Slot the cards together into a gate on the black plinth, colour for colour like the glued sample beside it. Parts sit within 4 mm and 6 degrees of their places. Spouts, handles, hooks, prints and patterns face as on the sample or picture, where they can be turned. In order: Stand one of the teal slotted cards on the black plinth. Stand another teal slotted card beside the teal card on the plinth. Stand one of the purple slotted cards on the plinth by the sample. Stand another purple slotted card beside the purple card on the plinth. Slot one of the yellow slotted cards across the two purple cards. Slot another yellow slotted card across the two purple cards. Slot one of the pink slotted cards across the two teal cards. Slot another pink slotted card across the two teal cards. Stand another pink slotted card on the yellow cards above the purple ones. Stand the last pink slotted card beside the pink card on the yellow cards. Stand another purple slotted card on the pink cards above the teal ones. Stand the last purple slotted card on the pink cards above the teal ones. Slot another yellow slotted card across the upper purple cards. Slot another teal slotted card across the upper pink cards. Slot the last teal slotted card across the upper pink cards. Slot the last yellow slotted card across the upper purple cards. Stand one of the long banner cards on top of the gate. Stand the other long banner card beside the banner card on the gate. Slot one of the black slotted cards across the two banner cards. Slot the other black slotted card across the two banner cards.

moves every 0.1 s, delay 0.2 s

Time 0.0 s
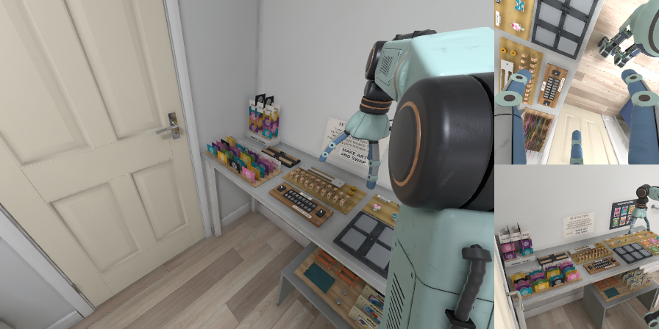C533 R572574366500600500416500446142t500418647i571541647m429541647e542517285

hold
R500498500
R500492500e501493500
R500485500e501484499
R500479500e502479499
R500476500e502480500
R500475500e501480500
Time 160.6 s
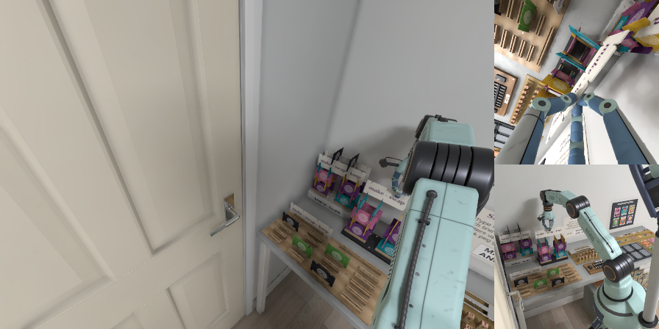C533 R637623390500600500574500567000t500492646i504504646m495504646e583550323

hold
hold
R501501500
R502503501500501500500
R502504501
R502505500
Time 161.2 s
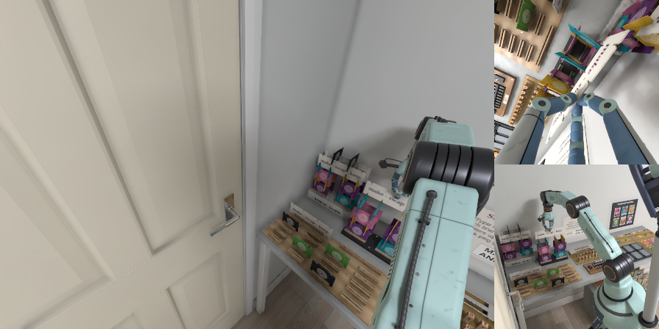C533 R638623390500600500574500567000t500492646i504504646m495504646e583550323

R501505500
R500506500
R500506500
R500505500
R500504500
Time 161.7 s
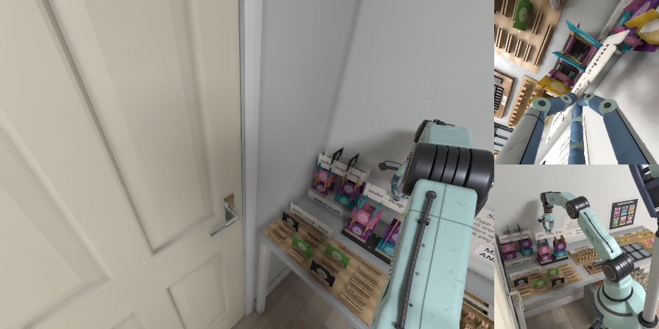C533 R638626390500600500575500566000t500492646i504504646m495504646e584551323

R500504500
R499504500
R499504500500499500500
R499504499500498500500
R498504498500496500500
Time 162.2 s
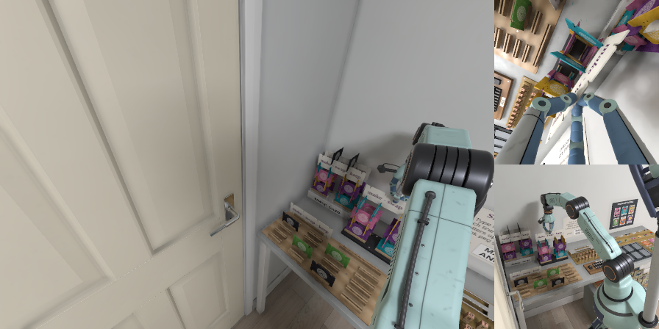C533 R638628390500600500574500567000t500492646i504504646m495504646e584552323

R498502498500496500500
hold
R500500500
R501501501500501500500
R501501501500502501500
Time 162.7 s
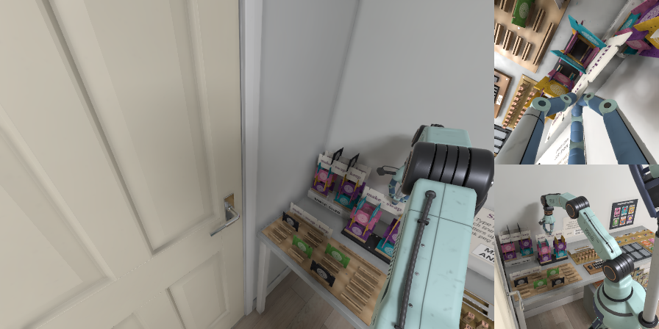C533 R637629389500600500571500570000t500492646i504504646m495504646e583551323

R501501501499502501500
R501501501499502500500
R501501501500501500500
hold
R500500500
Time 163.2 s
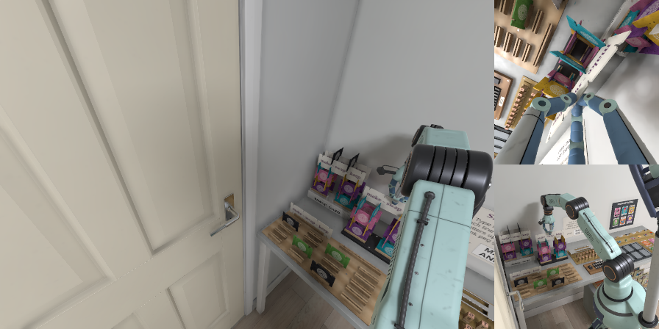C533 R638630390499600500573501568000t500492646i504504646m495504646e584553324

hold
Rt500513493i484490489m516490489
Rt500501500i499500500m501500500
R500499500t500498500i502501500m498501500
R500499500t500496499i503502499m497502499
R500498500t500490499i510505499m491504499
R500495500t500484500i513506500m488506500
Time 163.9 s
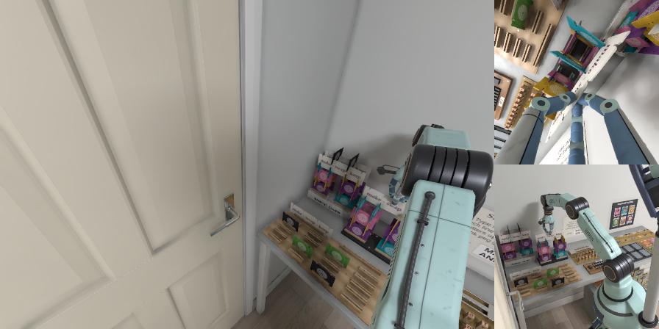C533 R638629390499600500573501568003t500489646i506506647m492505646e584553324

R500490500t500490501
R499483500i507503501
R494481502
R484486505
R472497508
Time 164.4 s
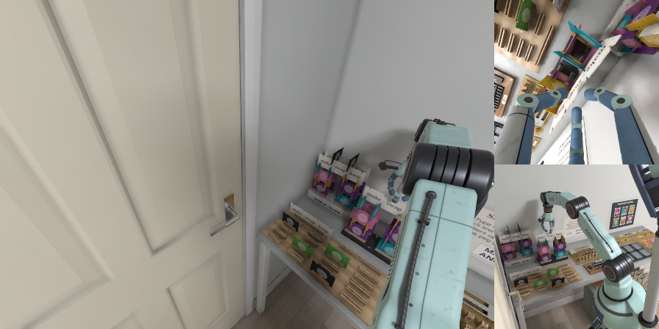C533 R637624390499600500573501568029t500476646i519511646m481511646e584552323

R462507511
R456515513501501499500
R453520514
R452521513501500499500
R453521514
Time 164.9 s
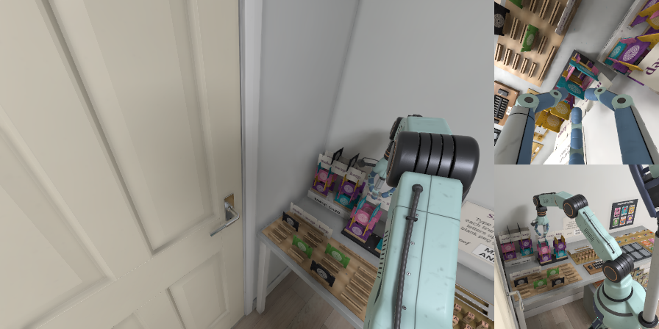C533 R616627396500600501574500567030t500476647i520512646m480512646e571545324

R454521514501500500500
R454523513
R455525513501501499500
R456527513
R458530512
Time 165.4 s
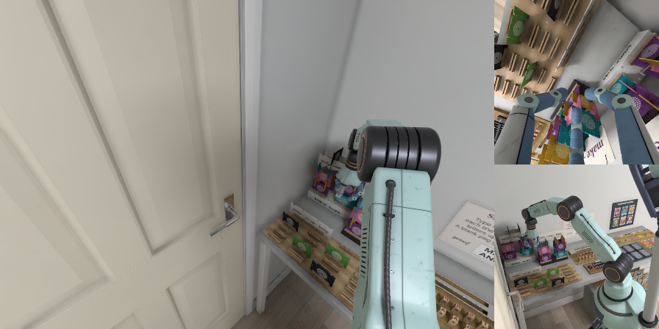C533 R593638403501600502574498567030t500476647i520512646m480512646e562544327

R461533511501500500500
R469535509
R478537506501500500500
R488531504
R496520501
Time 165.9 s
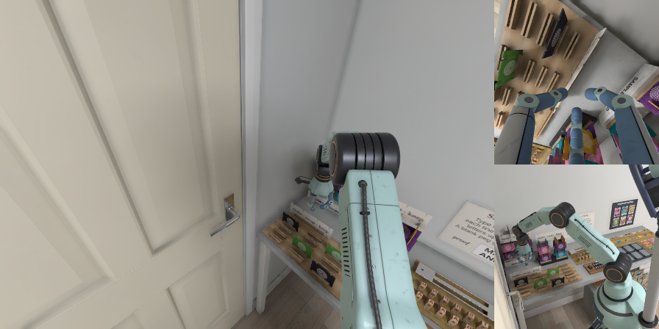C533 R573656409503600503574496567030t500476647i520512646m480512646e552550333

R499511500
hold
hold
hold
hold
R501504500500500499500t500505500i496497500m503498500
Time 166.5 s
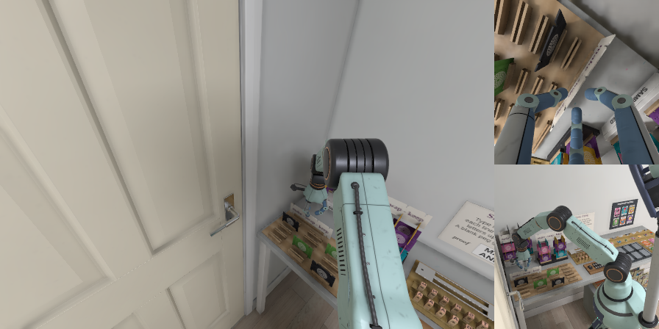C533 R571664410503600503574496567030t500476647i520512646m480511646e551555337

R502510499
R501513499t500505500i496497500m503498501
R501513500t500505500i496497500m503498500
R501510501t500505500i496498500m504498500
R500506500t500505500i495498500m505497500
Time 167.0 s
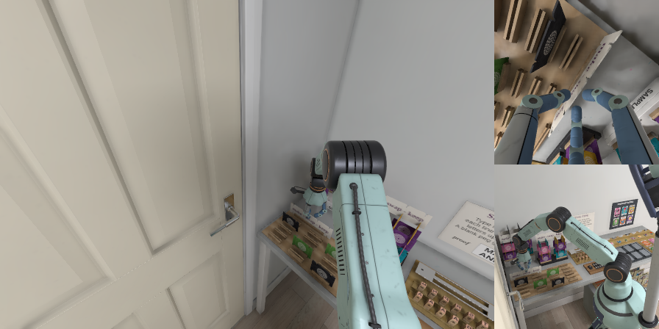C533 R571669410503600503574495567021t500481647i516509647m483510647e551556338

R500504499t500505500i495498500
Rt500505500i495497500m504498500
R500500500t500505500i495497500m505497500
R500499501t500505500i495497500
R500495500t500500499i495496500m505497500
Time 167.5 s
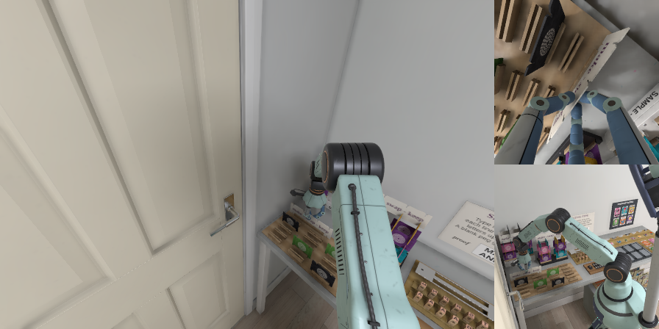C533 R571671410503600503574495567007t500489647i509506647m489507647e552558339

R501488499t500506497i493495495m507496496
R504477498t500516490i481488485m518489486
R509468496t500525484i473484475m526484477
R519463490t500526482i472483474m527484476
R529461485499500501500t500525483i472483473m527484475
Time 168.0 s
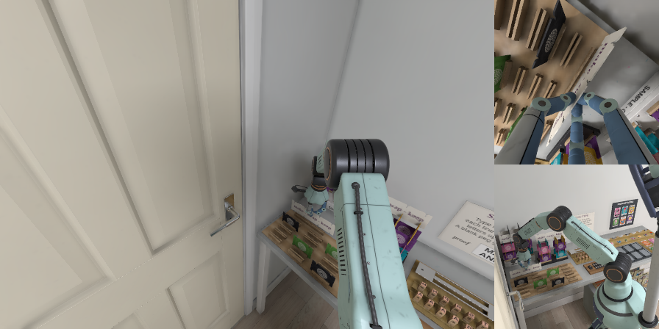C533 R573664409504600503574495567000t500491646i505504646m494504645e552555337

R534462482i472483474
R536463482m527484476
R536465482499500500500
R537465481
R538466481498500501500
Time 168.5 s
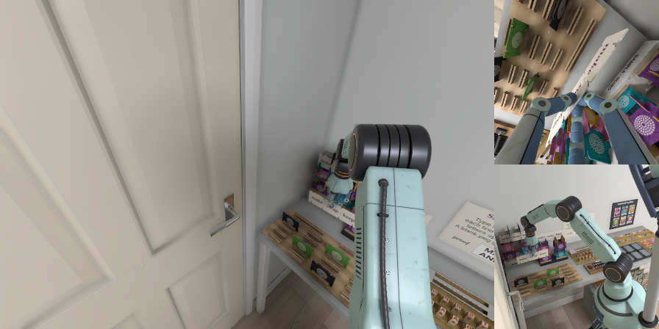C533 R589643401502600503574496567000t500492646i504504645m495504645e557544327

R539466481
R539467481
R539468480499501500500
R539472479499501501500
R538477481
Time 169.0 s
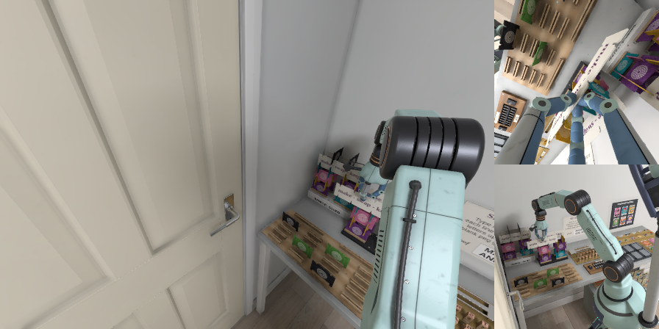C533 R612623389501600501575499566000t500492646i504504645m495504645e567537317

R531488485
R523500489
R513510493
R505516497499500500500
R500514500
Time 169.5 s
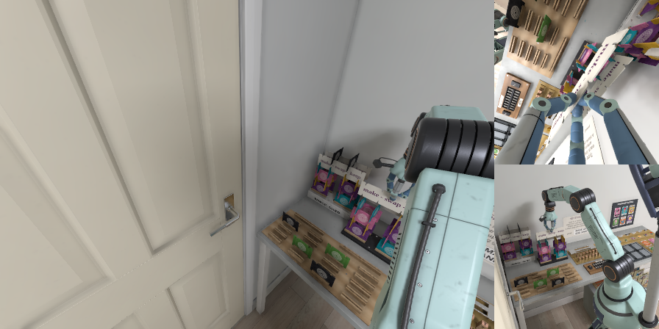C533 R627618381500600501575500566000t500492646i504504645m495504645e573537314

R499508501
R500503500
hold
hold
hold
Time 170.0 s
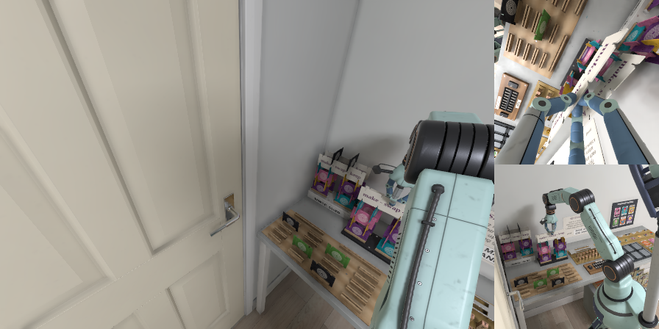C533 R627622381500600500575500566000t500492646i504504645m495504645e574538315

R500501500
R500503500501499501500
R501504501502499502500
R501505501
R500505500
R499505500500500501500
R500505500
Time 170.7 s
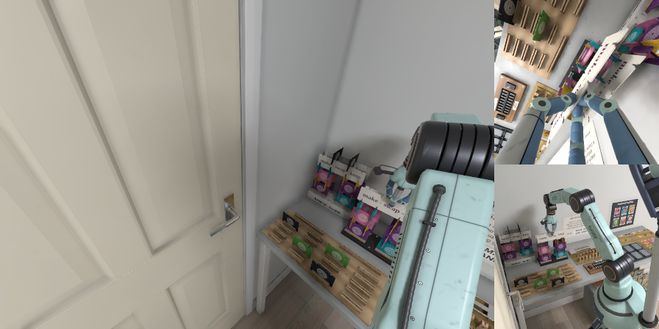C533 R627624381498600502574500567000t500492646i504504645m495504645e575539315

R500506500
R500505500
R500504500
R500503500
R500503500
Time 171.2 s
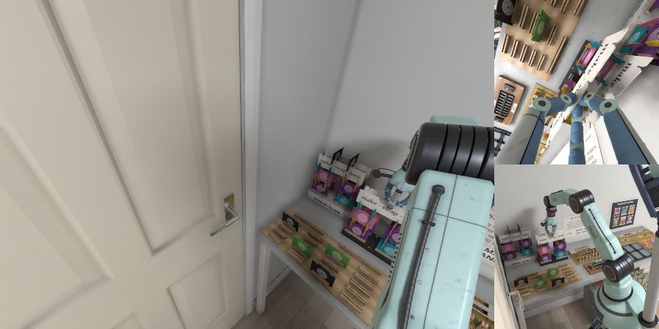C533 R627627381497600502574501567000t500492646i504504645m495504645e575539316

R500504500
R500504500
R500504499
R500505499
R500504499499501501500
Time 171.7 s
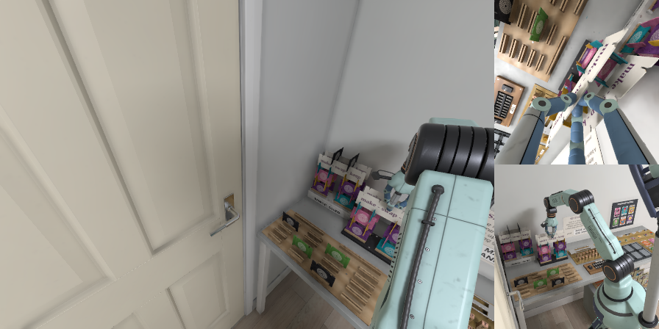C533 R627629381497600502574501567000t500492646i504504645m495504645e576540316

R500502500
R501501500500500500500
hold
hold
hold
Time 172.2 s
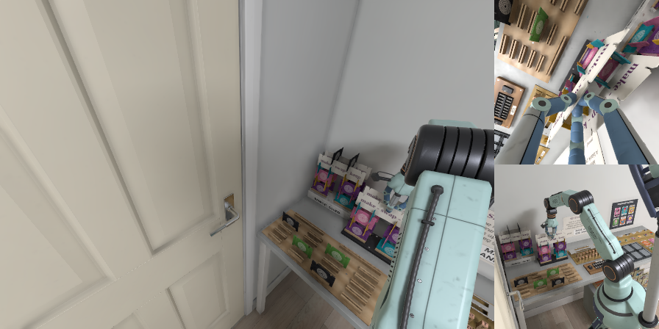C533 R627631381497600501575502566000t500492646i504504645m495504645e576541317

R500500500t500513493i485490489m515491490
R500499500t500499500i499500500m501500500
Rt500498500i502501500m498501500
R500498500t500496500i503502500m497502500
R500496500t500491500i510505500m491505500
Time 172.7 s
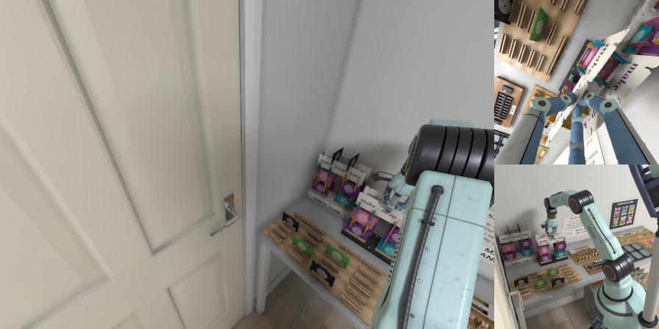C533 R627630381497600501575502566001t500490646i506505646m494505646e576540317

R500493500t500485499i512506500m489506500
R500487500t500490500i511505500m490505501
R498481500
R492484496i504501501m496501501
R484492491i502501501
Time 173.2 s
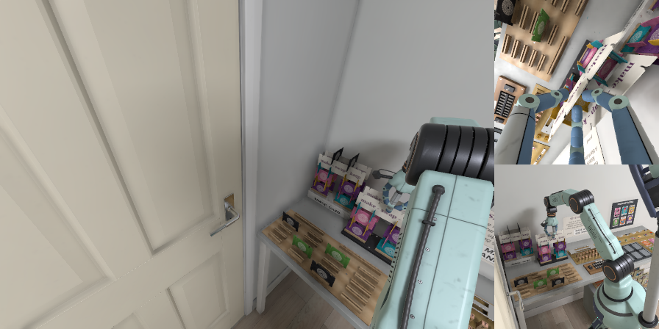C533 R627627381497600501575502566026t500477646i517510646m483510645e576540316

R474503486
R465512482500500499500
R460518479
R458521478500500499500
R458524478500500498500
